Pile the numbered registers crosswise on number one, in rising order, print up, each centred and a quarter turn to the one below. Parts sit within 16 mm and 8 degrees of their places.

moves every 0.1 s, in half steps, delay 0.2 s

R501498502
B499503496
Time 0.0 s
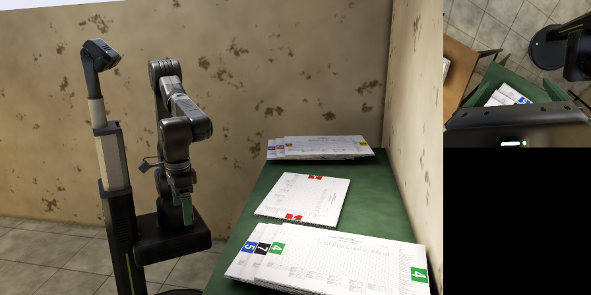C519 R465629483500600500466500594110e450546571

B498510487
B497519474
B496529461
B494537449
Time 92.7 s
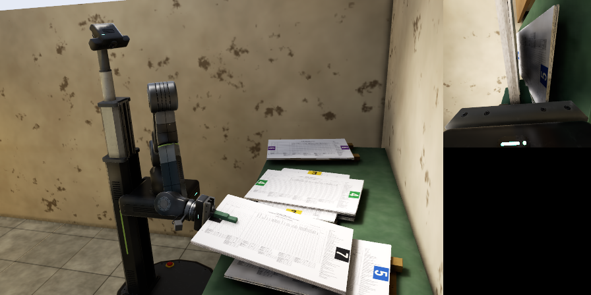C519 R503653507592516464485599506010e446563573

R536494602
R537494604498494490500
R537492604498494490500
R535492605
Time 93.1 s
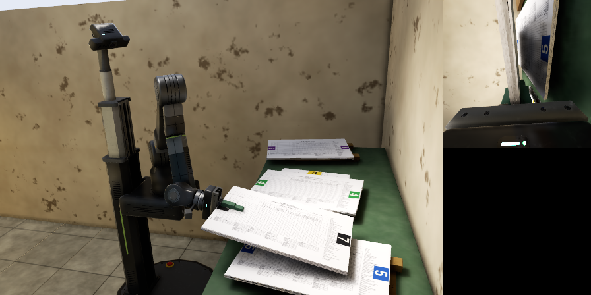C519 R509653526592516465485599505010e453558580

R535492605496494491500
R538492606496492491500
R537494604498492490500
R537492604498494490500
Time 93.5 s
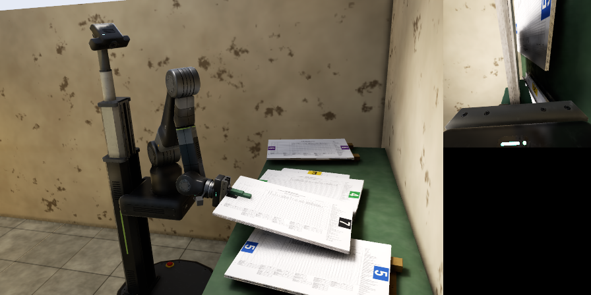C519 R517653549593516467485599505010e463555590

R537494604
R538492606496492491500
R537492604498492490500
R537492604498492490500
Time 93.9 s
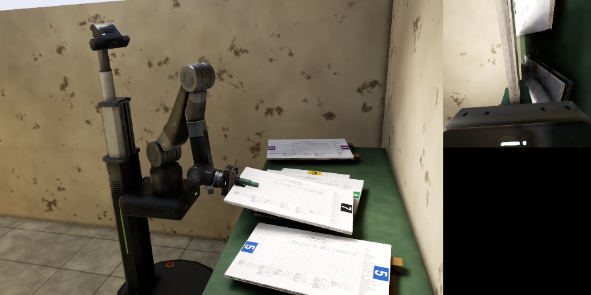C519 R525653571594516469485599505010e476553604

R537492604
R538492606496492486500
R536490607495490485500
R535492605496490486500
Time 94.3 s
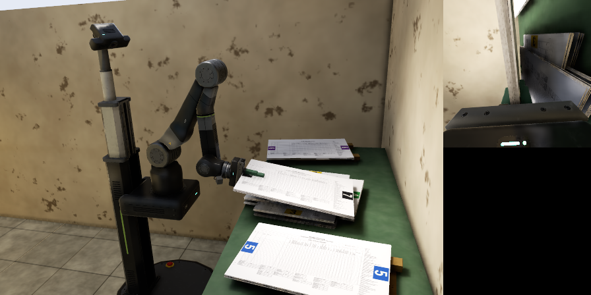C519 R533653593594516471484599505010e488553624

R529492605498492490500
R523490608
R519490609498492490500
R517492608
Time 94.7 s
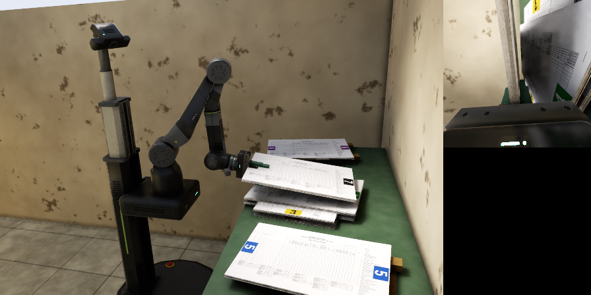C519 R540653616596514475487599504010e494554646

R512492608497492488500
R510490607
R508490608498494490500
R505490607498494490500
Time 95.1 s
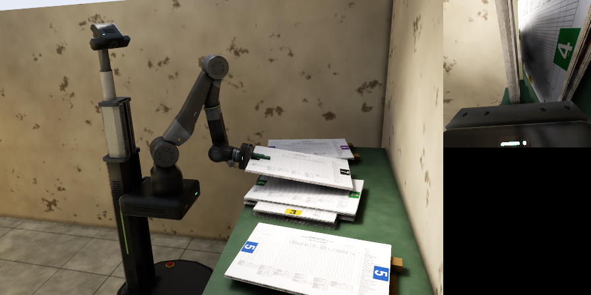C519 R544653640596514477487599503010e488553668

R505490607497492488500
R507492606
R507492606499494487500
R507492606499494487500
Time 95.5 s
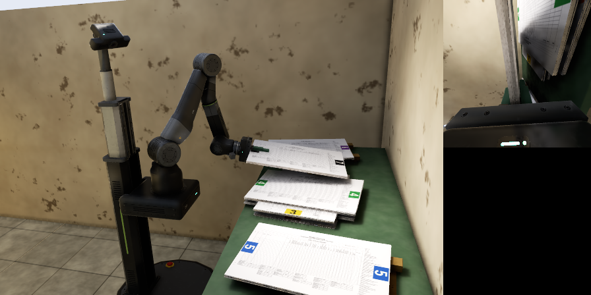C519 R546653667597514480486599502010e478552685

R507492606498494490500
R507492606498494490500
R507490606499494487500
R505490607499494487500
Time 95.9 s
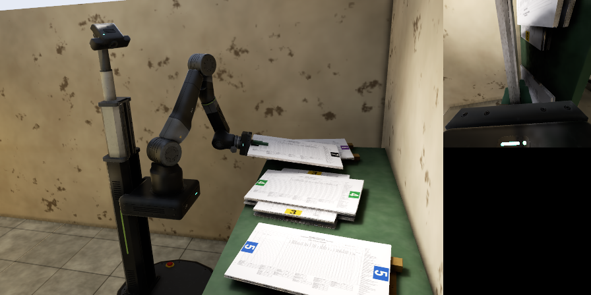C519 R547654688597514482486599502010e473553692

R505492607
R506492604500494489500
R506494600
R504496590499494487500
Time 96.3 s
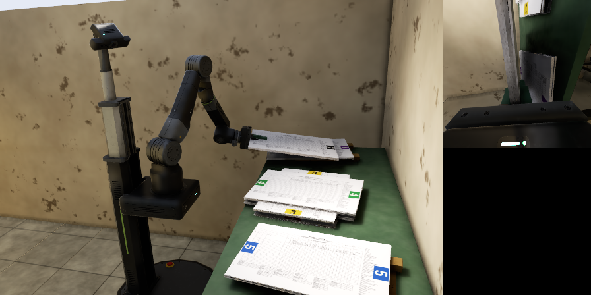C519 R549654711598514485486599502010e469556701

R504508564
R502522534
R500532511
R500530500
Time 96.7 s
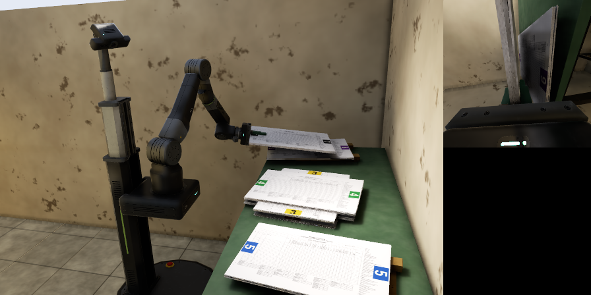C519 R550656732599513489488599501010e469562711

R498516496
hold
hold
R499494498499502494500
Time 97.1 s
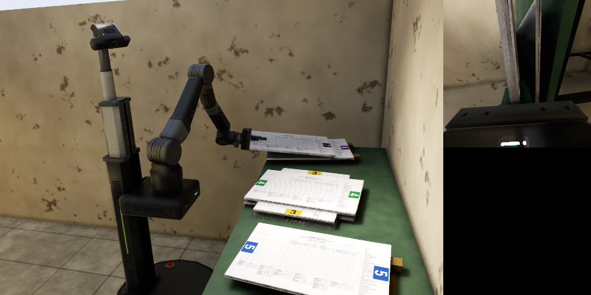C519 R550662732599511488489599501010e471567714

hold
hold
hold
hold
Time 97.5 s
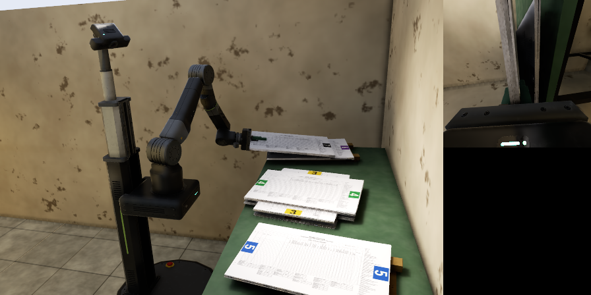C519 R550663732599511488490599501010e471567715

R498494496
R498494495
hold
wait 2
R498496496500502500540
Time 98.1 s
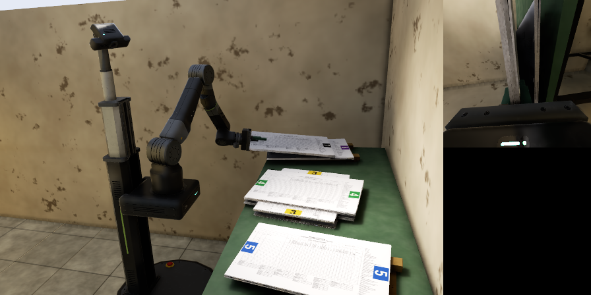C519 R550663732599511488489599501010e471567715

R498496496500502500540
R498500496500502500540
R499498498500502500540
R499496498500502500540
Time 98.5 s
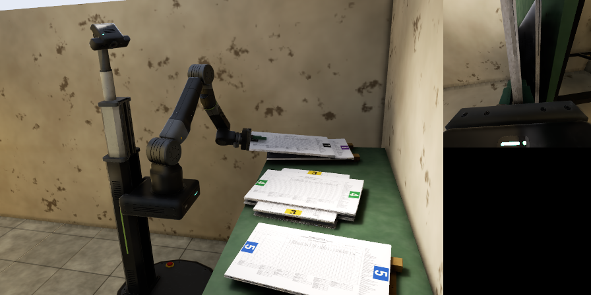C519 R550662732599511488489599501027e471567714

R497496499500502500540
R497498499501500502539
hold
hold
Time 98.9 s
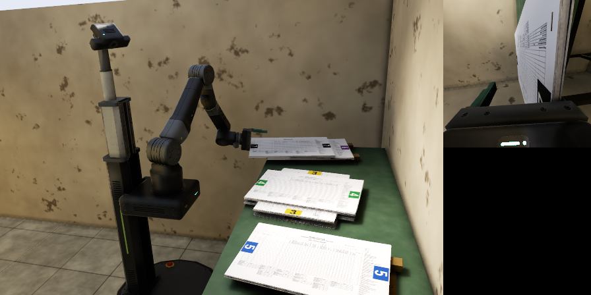C519 R551662732599510487490600501102e471567715

hold
R488500499
R464500503
R437500506
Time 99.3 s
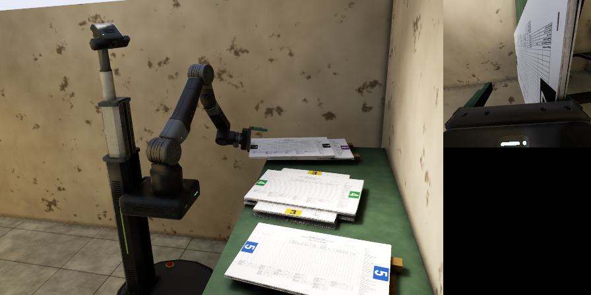C519 R550662732599511487489599502109e471567714

R414500509
R406498510
R417492510
R439480505
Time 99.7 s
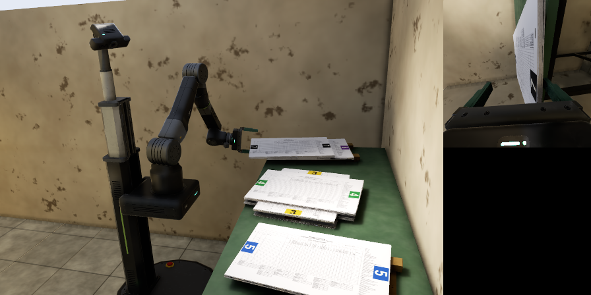C519 R535662734599511488489599502109e464566717

R466464502
R487458499
R497474499
hold
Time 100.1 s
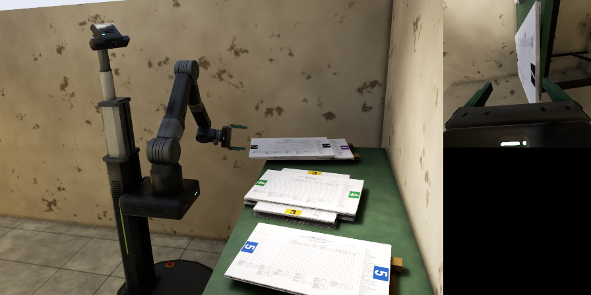C519 R524657735599511488489599502109e454561717

hold
hold
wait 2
R501502497
hold
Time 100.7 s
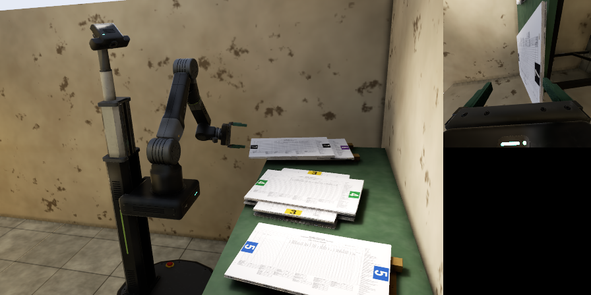C519 R524655735599511487489599501109e453559714

hold
hold
R501474493
R503452481
R509460450500502500500
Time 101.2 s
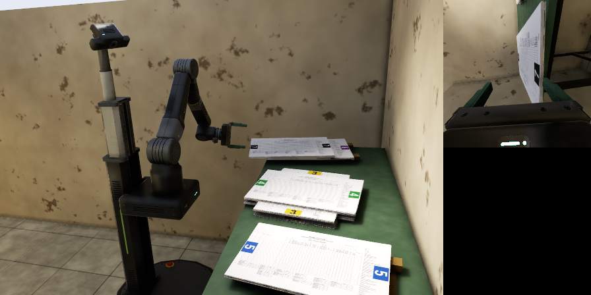C519 R524656735599511487489599502109e453559715

R516480421500504500500
R522492401500504500500
R523496392500504500500
R521500388500504500500
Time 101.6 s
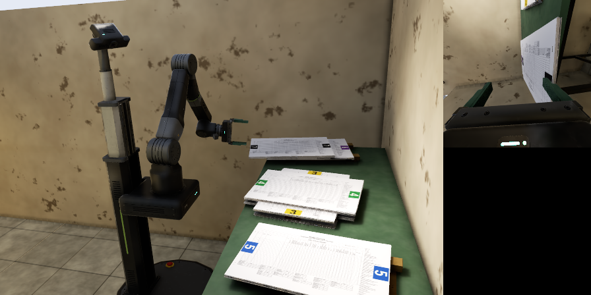C519 R526648725598511486489599502109e453552705

R522500390500504500500
R522500390500504500500
R521500388500504500500
R521498388500504500500
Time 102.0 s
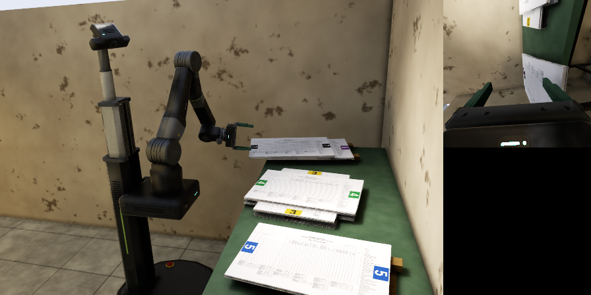C519 R531648702598511484489599502109e459549697

R522498390501506502500
R522500390
R521500388500504500500
R521500388500506500500
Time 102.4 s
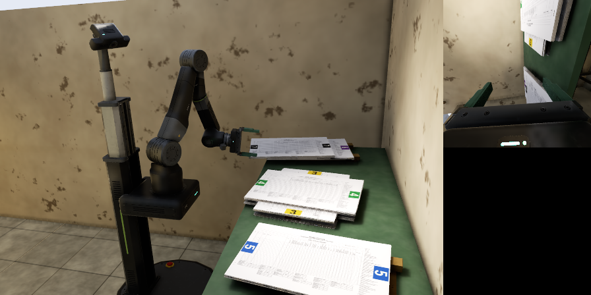C519 R536648678597512481488599502109e466547687

R519498389
R517498388500504500500
R515498389500506500500
R508500388
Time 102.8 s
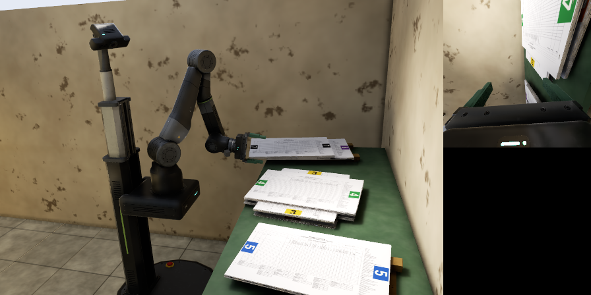C519 R541648654597513478488599503109e476547675

R501500388500504500500
R491498388500506500500
R482498390500506500500
R473500389500506500500
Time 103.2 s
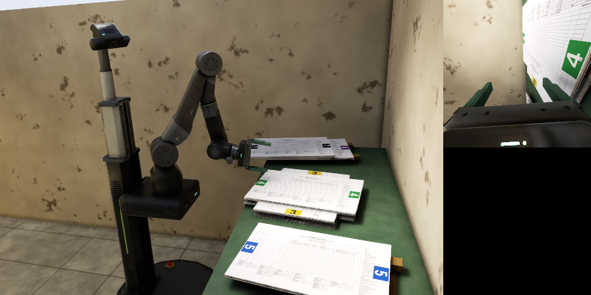C519 R543648629596513476487599504109e484548658

R468500392
R464498393500504500500
R462498394500506500500
R462498394500506500500
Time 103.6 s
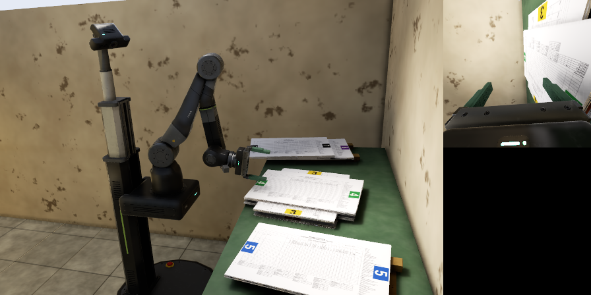C519 R538648606595514472487599504109e486549638

R462498394
R461498395500504500500
R461500395500506500500
R463498396500506500500
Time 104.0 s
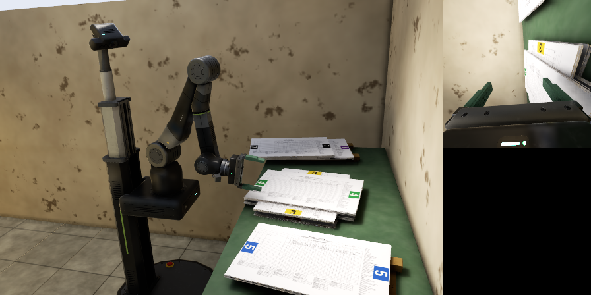C519 R530648582594514469487599505109e479549616

R463498396
R463498396498504501500
R463500396501506502500
R463500396501506502500
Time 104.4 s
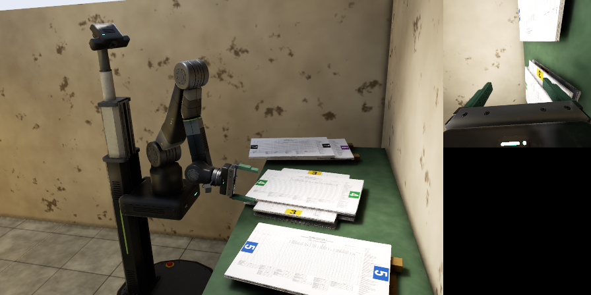C519 R522648559593514467487599505109e467551600

R461498397500506500500
R461498397500506500500
R464500398
R464502398498504501500
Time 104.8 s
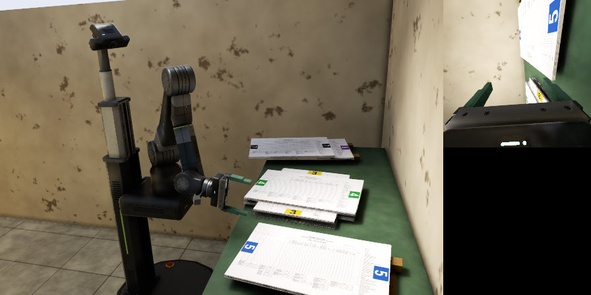C519 R514648536592515463486599506109e457554588

R465508406500506500500
R475526432
R486540463
R495528485
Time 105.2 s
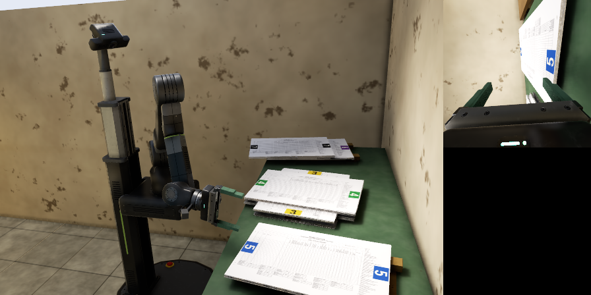C519 R506649513590515460486599506109e450559578

R499508498
hold
hold
hold
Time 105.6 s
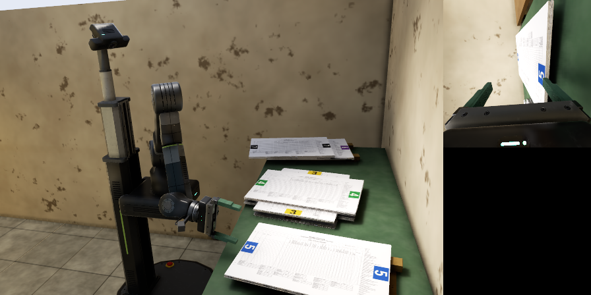C519 R504655508590515460486599507109e449565572

hold
R500498504
R501496506
hold
R499498503
hold
